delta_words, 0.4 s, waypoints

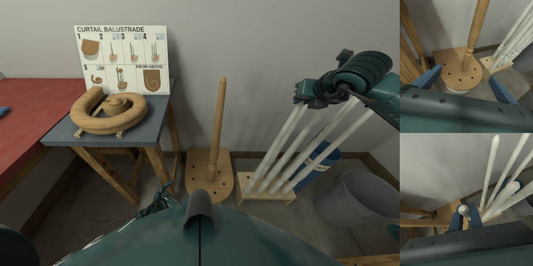R 346 264 412, 17 72 67, 97 0 -25, 16. L -93 678 276, 50 48 72, 82 1 -57, 110. Base. Head 0 46. Camera 1037, 0 72 70, 100 0 0

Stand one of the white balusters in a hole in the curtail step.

R left 6 up 48 away 5 tipaway 0 close 16 L right 0 B500500500
